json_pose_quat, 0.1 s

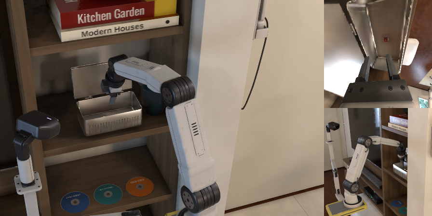R 638 124 134, 34 8 -94, -94 2 -34, 37. Camera -862 529 1278, 73 -30 -61, -35 -94 4
{"arm": {"position": [0.638, 0.124, 0.134], "rotation": [0.152, -0.694, 0.697, -0.095], "gripper": 0.037}}

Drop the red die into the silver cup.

{"arm": {"position": [0.642, 0.123, 0.108], "rotation": [0.093, -0.698, 0.707, -0.059]}}
